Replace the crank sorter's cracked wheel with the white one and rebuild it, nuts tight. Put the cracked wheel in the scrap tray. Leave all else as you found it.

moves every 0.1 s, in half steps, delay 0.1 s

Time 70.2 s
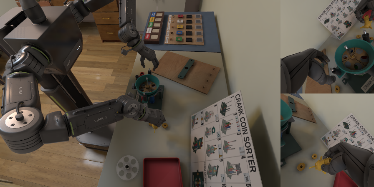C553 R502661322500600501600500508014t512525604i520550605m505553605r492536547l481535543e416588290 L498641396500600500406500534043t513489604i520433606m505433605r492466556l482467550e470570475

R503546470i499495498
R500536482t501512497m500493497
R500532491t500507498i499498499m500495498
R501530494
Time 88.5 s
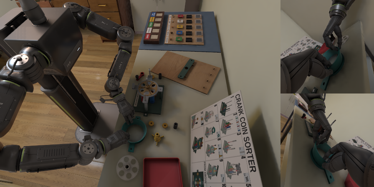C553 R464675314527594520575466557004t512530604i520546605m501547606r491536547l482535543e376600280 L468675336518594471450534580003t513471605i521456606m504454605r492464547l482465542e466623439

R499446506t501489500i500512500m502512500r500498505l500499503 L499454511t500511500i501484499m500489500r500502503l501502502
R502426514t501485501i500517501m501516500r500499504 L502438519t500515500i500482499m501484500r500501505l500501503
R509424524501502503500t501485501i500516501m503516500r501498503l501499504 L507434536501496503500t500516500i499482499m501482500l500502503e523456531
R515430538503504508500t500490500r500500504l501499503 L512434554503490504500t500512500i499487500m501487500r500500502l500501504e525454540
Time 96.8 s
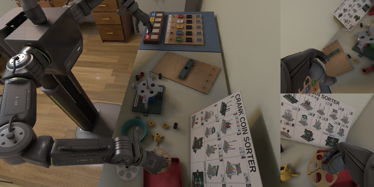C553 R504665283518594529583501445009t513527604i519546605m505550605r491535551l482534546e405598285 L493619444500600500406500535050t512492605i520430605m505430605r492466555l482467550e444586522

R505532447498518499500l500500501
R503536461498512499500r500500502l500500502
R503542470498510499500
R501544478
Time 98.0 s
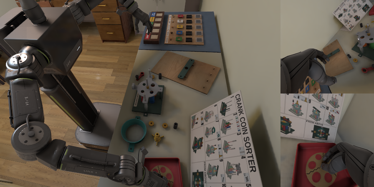C553 R505677272522594526576500435009t515527604i520547606m505551605r491534554l482533549e411604287 L493619444500600500406500535050t512492605i520430605m505430605r492466555l482467550e444586522

R497510501
R494502499t499500500m500499500
Rt500499500m500501500
R495500497500500500500t500498500i500501500m500501500
R496490500t500497500i500503500m500502500e501490498
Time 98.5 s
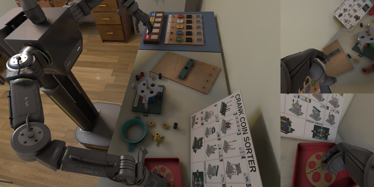C553 R505677272522594526576501435010t515528603i520547606m505552606r491534554l482533549e410604287 L493619444500600500406500535050t512492605i520430605m505430605r492466555l482467550e444586522

R493478501t499496501i500504500m500503500
R487464505t498492501i500509500m500506500
R476458509500498500500t498488501i500515500m500511500r500500501l500500501
R465464513500492500500t498486501i500516500m500513500
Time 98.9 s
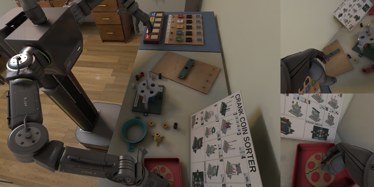C553 R504674272522594526576500435022t514522604i520554606m505557606r491534554l482533549e407601286 L493619443500600500406500535050t512492605i520430605m505430605r492466555l482467550e444586522

R453476516500484500500t499491500
R427488523500474500500
R403494532500466500500
R387498538500462500500
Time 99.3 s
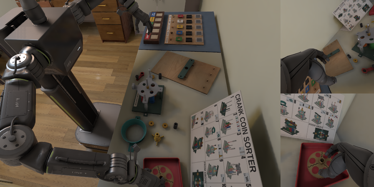C553 R496670274519594528581500442045t513511604i520568606m505568606r491534555l482533549e397599282 L493619444500600500406500535050t512492605i520430605m505430605r492466555l482467550e444586522

R387498540502462501500
R402500534502466501500
R423502528502472501500
R433506526502478501500
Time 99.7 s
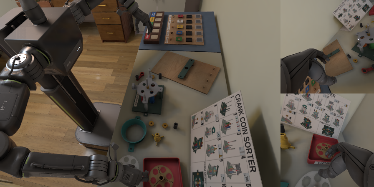C553 R479670279514594531591500458045t513511604i520568606m505568606r491534555l482533549e382598280 L493619444500600500406500535050t512492605i520430605m505430605r492466555l482467550e444586522

R434508524502480501500
R442508521500484500500
R457506515
R475504510500494500500
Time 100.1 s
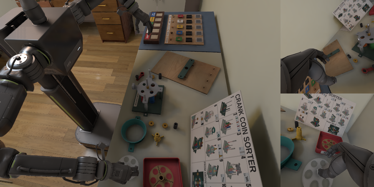C553 R470671283510594532595500468045t513511604i520568606m505568606r491534555l482533549e375598280 L493619443500600500406500535050t512492605i520430605m505430605r492466555l482467550e444586522

hold
hold
hold
hold
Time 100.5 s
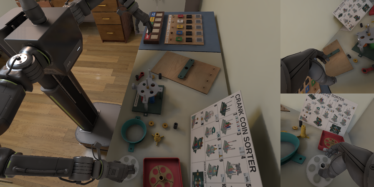C553 R468672284510594532595501470045t513511604i520568606m505568606r491534555l482533549e374598280 L493619443500600500406500535050t512492605i520430605m505430605r492466555l482467550e444586522

R500510500501500498500t500503500i500497500m500497500l501499501
R500522500t500509500i500492500m500491500
R503534499501498498500t500512500i500488500m500487500
R502538501t500511500i500487500m500487500r500500501
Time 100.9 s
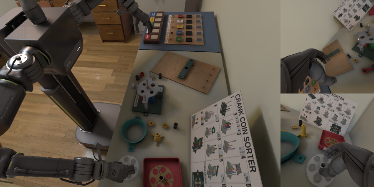C553 R468675283510594533595500470030t513518604i520560606m505560606r491534555l482533550e376598280 L493619444500600500406500535050t512492605i520430605m505430605r492466555l482467550e444586522

R500534500t500509500i500494500m500494500
R499524502t500503500i500495499m500496499
Rt499498500i500498499
Rt500507498i500495499m500495498r500500499l500500499
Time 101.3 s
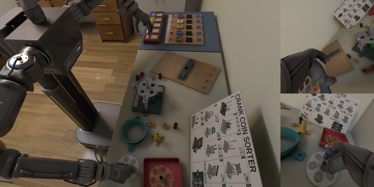C553 R468679283510594533596500471018t513522605i520553605m506554605r492534556l482532550e378599280 L493619444500600500406500535050t512492605i520430605m505430605r492466555l482467550e444586522

Rt500510497r500500497l500500498
Rt501511497i499495499m499495499
Rt501512497r500500498l500500498
Rt501513496i499494498m499494498r500500498l501500498
Rt501514496m500493497r500500498
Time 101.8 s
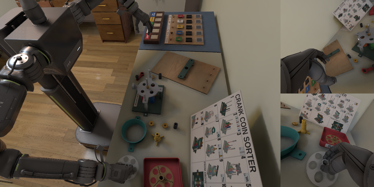C553 R468679284510594533596500471016t513523604i520552605m505552605r492534553l482533548e378600280 L493619444500600500406500535050t512492605i520430605m505430605r492466555l482467550e444586522

Rt501515495i499493498r500500498l500501498
Rt501516495m500493497r500501498
R500498500t501517494i499492497m500492497
R500484500t501518494r500501498l500501498
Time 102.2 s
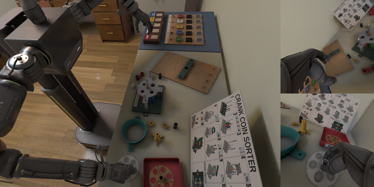C553 R468680283510594533596500471015t513524604i520551605m505552605r492534550l482534546e378600280 L493619444500600500406500535050t512492605i520430605m505430605r492466555l482467550e444586522

R500464504t502519494i498492497m499491497
R504440524500496500500t502520493i498492497m499490496r500501498
R510424549500492500500
R519416582500486500500t501521493i498490497l500501499
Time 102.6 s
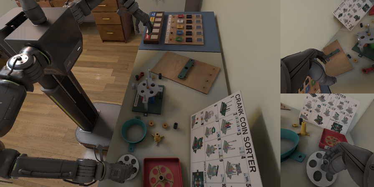C553 R469674285510594533596500471014t514525604i520551605m505552605r492536548l482534544e375598280 L493619443500600500406500535050t512492605i520430605m505430605r492466555l482467550e444586522

R528414606500482500500
R534414622500480500500
R536416627500478500500t500518494i498491497r500501499
R535416629501478498500t500516494i499492497m500491496e547486500 Le500502500
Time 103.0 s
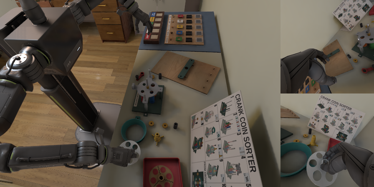C553 R473661300507594534598500480014t514525604i520551605m505552605r492536548l482535543e377597280 L493619444500600500406500535050t512492605i520430605m505430605r492466555l482467550e444586522

R534416631501476498500t499515495m500492497
R532416630500476500500t499514495i499493497
R532416630500476500500i498494498
R534418631500476500500
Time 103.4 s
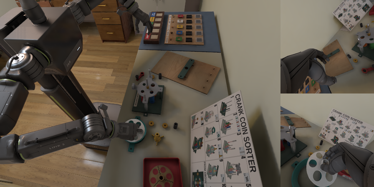C553 R479648320503594534600500492014t514525604i520551605m505552605r492537547l482535543e386594280 L493619444500600500406500535050t512492605i520430605m505430605r492466555l482467550e444586522

R536420631500476500500t500517494i499492497m500491496e590472516
R536430636501476498500t500519493i499491497m500490496e603468526
R537440639501476498500t500520493i498490497 Le501498498
R537452643500476500500i498491497
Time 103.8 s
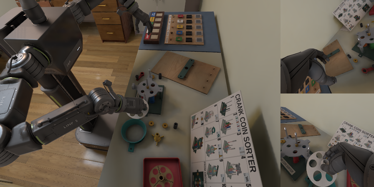C553 R485637341498594534600500505014t514525604i520551605m505552605r492537547l482535543e401590283 L493619444500600500406500535050t512492605i520430605m505430605r492466555l482467550e444587522

R538460646502476501500t500519493
R536468640502476501500t500518494
R532476630503478499500t500516494i499492497m500491496
R526488605501482498500t500516495
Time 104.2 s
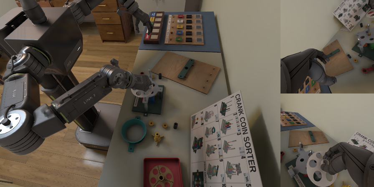C553 R491630363493594534598500518014t513525604i520551605m505552605r492537547l482535543e419586292 L493619444500600500406500535050t512492605i520430605m505430605r492466555l482467550e444586522

R518502575501486498500t500515495i498493497
R510512544i498494498m499492497
R503516521
R498514508t501517494i499492497m499491496
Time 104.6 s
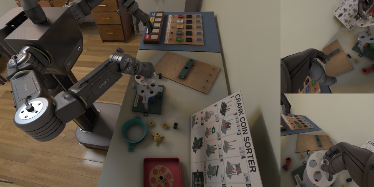C553 R494631375491594533597500526014t513525604i520551605m505552605r492537547l482535543e426586297 L493619444500600500406500535050t512492605i520430605m505430605r492466555l482467550e444586522

hold
R497502501t501518494i498491497m500490496
Rt500520493
Ri498491497m500489496
